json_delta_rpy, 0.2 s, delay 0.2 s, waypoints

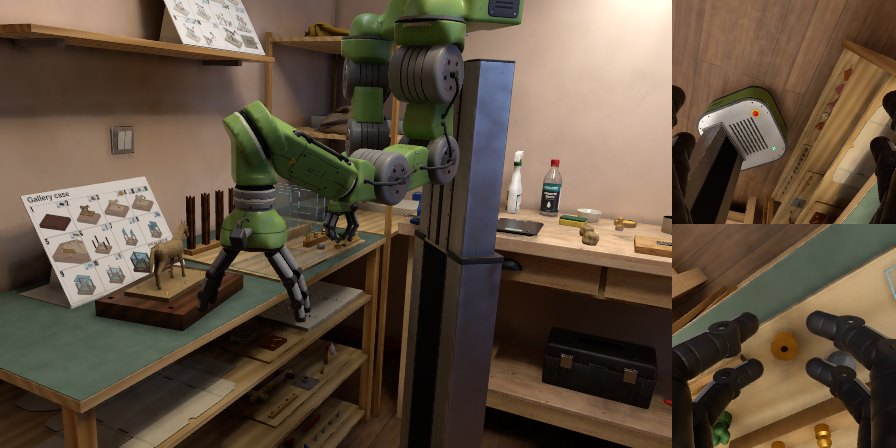R 32 -552 876, 0 0 -100, 96 28 0, 31, tips 19 -24 146, 18 23 147, -18 24 146, -18 -24 146. L 439 449 1046, 0 0 -100, 92 -39 0, 126, tips 18 74 147, 18 -74 147, -18 -74 147, -18 74 147. Base. Camera 524 1223 1356, -25 -94 -23, -97 25 4

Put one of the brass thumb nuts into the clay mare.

{"right": {"position": {"x": 0.4, "y": -1.5, "z": -20.6}, "thumb": {"thumb_x": 0.0, "thumb_y": 0.3, "thumb_z": 0.8}, "index": {"index_x": 0.0, "index_y": 0.3, "index_z": 0.1}, "middle": {"middle_x": 0.0, "middle_y": 0.3, "middle_z": 0.7}, "ring": {"ring_x": 0.0, "ring_y": 0.4, "ring_z": 0.8}}, "left": {"position": {"x": -0.1, "y": -0.2, "z": 0.1}, "rotation": {"roll": 0.0, "pitch": -0.1, "yaw": -0.3}}, "base": {"forward": -0.1, "left": 0.2, "turn_left": 0.0}}
